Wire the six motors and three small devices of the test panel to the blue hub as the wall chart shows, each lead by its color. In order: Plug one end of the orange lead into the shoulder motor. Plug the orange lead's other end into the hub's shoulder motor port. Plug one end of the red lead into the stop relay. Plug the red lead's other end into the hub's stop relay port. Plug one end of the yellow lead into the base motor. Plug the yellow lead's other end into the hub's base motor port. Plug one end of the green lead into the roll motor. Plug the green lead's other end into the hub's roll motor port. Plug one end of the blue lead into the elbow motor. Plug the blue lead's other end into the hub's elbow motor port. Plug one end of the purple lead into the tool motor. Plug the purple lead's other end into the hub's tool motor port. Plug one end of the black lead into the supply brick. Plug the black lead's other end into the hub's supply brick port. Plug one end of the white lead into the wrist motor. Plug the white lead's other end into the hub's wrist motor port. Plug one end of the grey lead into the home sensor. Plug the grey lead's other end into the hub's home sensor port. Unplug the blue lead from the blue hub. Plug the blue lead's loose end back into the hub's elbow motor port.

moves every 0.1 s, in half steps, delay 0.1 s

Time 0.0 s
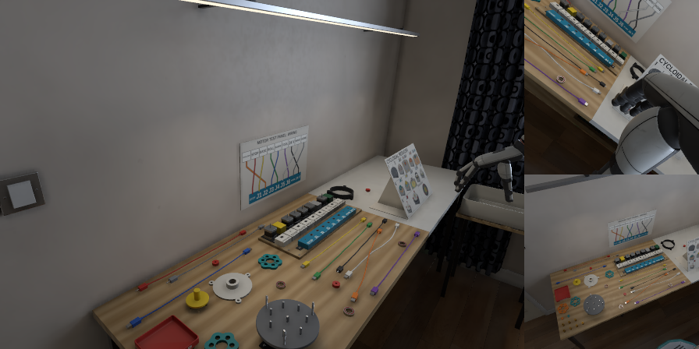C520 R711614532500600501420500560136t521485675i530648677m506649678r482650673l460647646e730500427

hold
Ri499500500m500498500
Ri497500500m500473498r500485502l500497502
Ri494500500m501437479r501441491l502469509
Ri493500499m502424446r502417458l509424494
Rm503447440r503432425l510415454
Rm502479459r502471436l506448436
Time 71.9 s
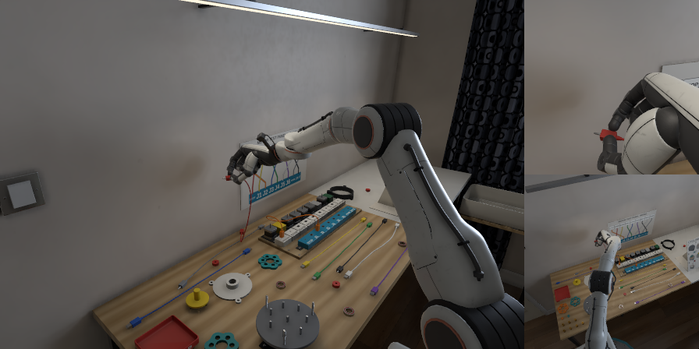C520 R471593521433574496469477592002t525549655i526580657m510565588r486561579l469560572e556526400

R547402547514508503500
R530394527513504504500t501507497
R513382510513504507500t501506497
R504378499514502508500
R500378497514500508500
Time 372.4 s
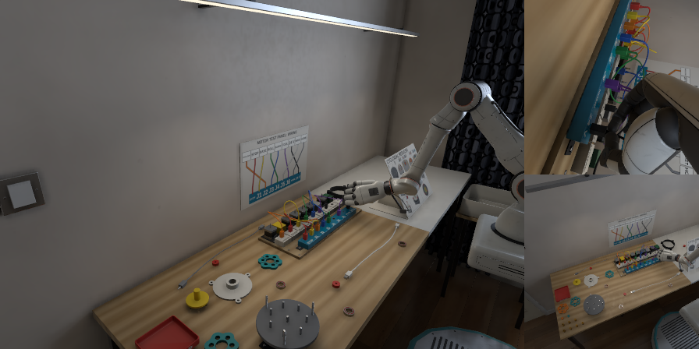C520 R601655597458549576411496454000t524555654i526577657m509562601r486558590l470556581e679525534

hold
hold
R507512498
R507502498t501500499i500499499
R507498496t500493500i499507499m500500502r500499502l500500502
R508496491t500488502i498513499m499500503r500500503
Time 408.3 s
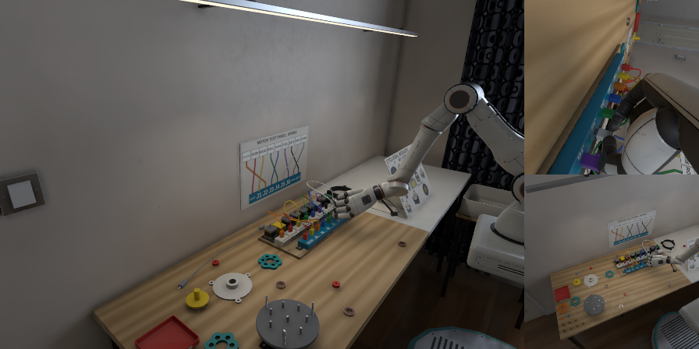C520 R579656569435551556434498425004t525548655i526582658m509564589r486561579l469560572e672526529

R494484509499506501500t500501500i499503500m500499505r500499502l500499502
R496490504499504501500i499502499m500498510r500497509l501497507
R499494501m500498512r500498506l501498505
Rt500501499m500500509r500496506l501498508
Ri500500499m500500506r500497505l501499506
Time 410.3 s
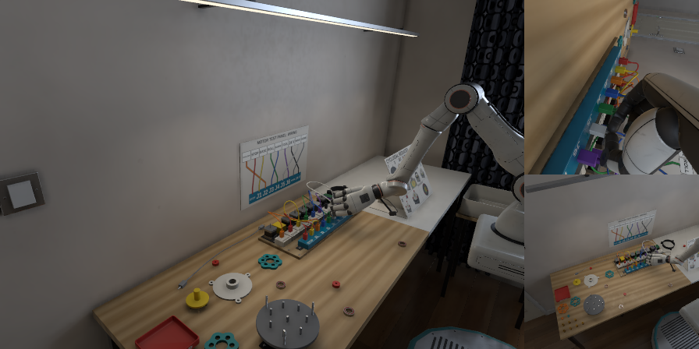C520 R578655571436551558432496427000t523555655i526576657m509562602r486558590l470556582e671526529

hold
hold
R506510500t501503499i500496499
R506502500t501497500i500504500m499499502r500500502l500500501
R507498498t501489502i499511500m499500503r500500503l500500503
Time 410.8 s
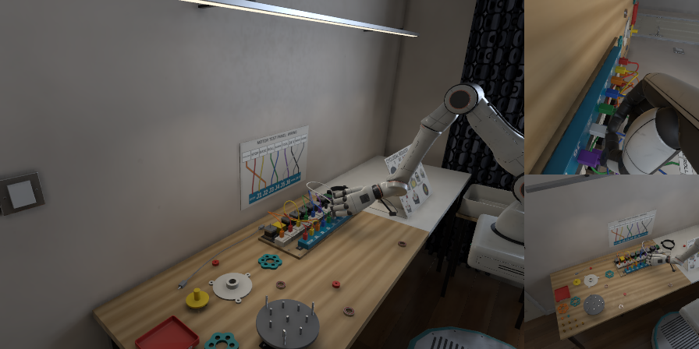C520 R578655570436551558431496427000t523555655i526576657m509562601r486557589l470556581e671526529

R511494494t501488500i499513499m500500503r500500503
R521484484t500489500i498511500m500500503r500500503
R534472471499500501500t500496499i499505500
R550458457492502500500
R559448448484504499500
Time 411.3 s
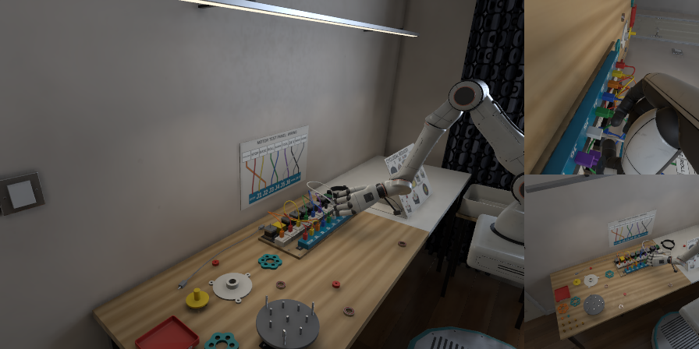C520 R582652567436551557431496427013t524542655i525591656m509562605r486557594l470556584e674522526

R556446451470508499500
R543450461458512498500
R524452473455512498500
R504450482456510499500
R483448486458506498500
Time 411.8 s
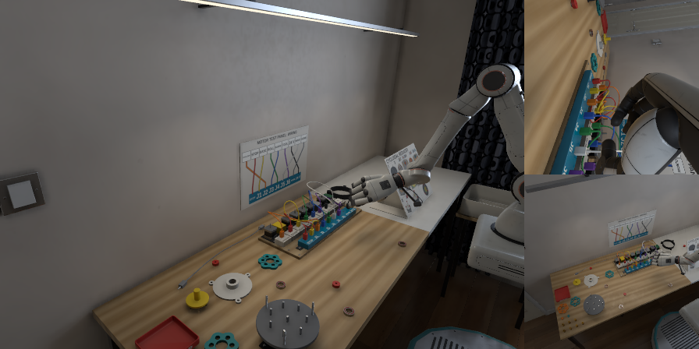C520 R594639555441567545426477437013t524542655i525591656m509562606r486557594l470556584e688509515

R469446489460504498500
R460444492463504498500
R460444492463504498500
R460444492465504496500
R460446492466504495500
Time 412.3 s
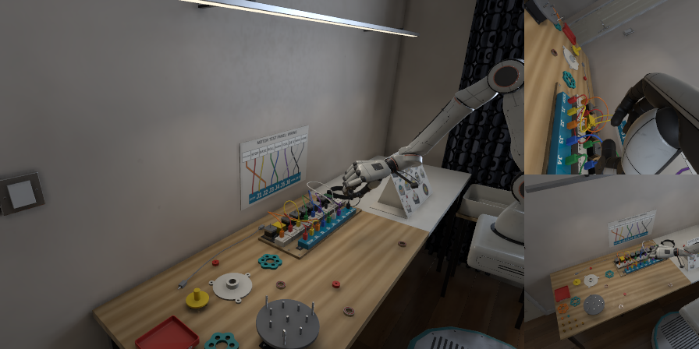C520 R586626551445581520422458453013t524542655i525591656m509562606r486557594l470556584e691506510

R459444491466506492500
R460444492466508492500
R460444492467508491500
R462446491469508489500
R462444491470510491500
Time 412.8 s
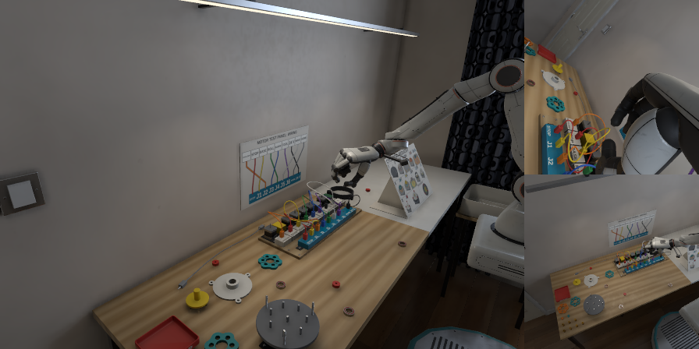C520 R576612547452588496416453472013t524542655i525591656m509562606r486557594l470556584e691506508

R462446491470512491500
R460450489470512488500
R457454489472514486500
R450464488472514486500
R445478485470514485500
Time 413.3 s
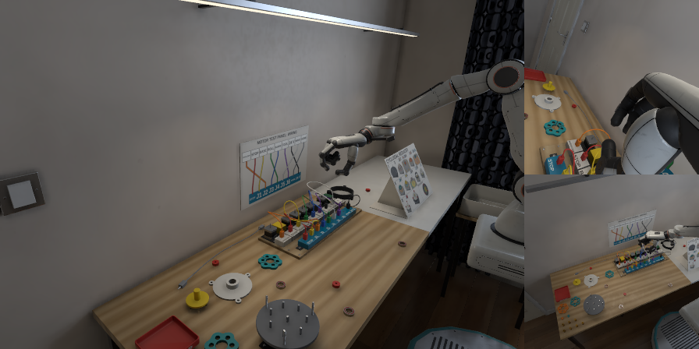C520 R565598543462589475409460494013t524542655i525591656m509562606r486557594l470556584e688507507

R439492485469516483500
R438496484470518482500
R436498483470520482500
R436498483473522485500
R439498483476522485500
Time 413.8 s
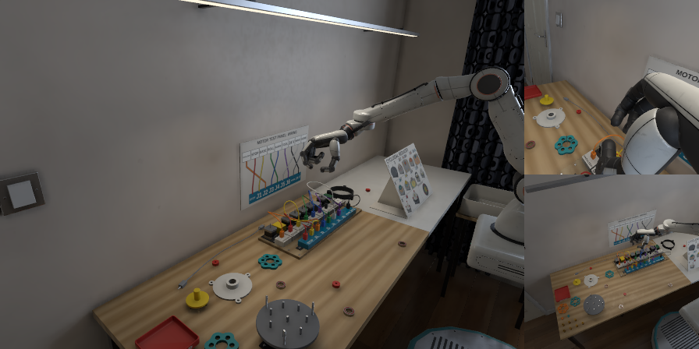C520 R548596538473585454404478517013t524542655i525591656m509562606r486557594l470556584e676513511

R442498482476522485500
R449498487479520488500
R460500489486518492500
R474498492490514496500
R484498493494510497500
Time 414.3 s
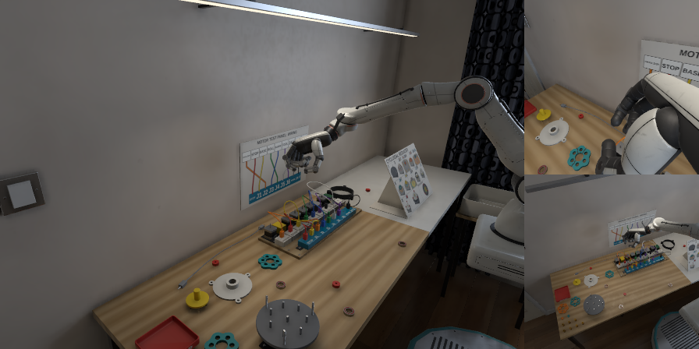C520 R533596533475577442407498537013t524542655i525591656m509562606r486557594l470556584e667519512

R493496499497504500500
hold
hold
R503498500500502500500
hold
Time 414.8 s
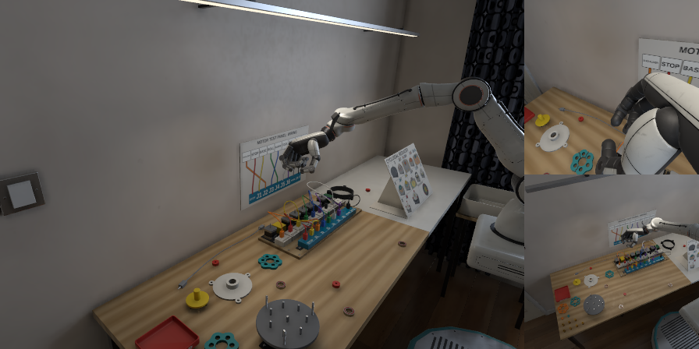C520 R530596532474576440408500540013t524542655i525591656m509562606r486557594l470556584e665520512

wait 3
R504498501
hold
R504496501
hold
hold
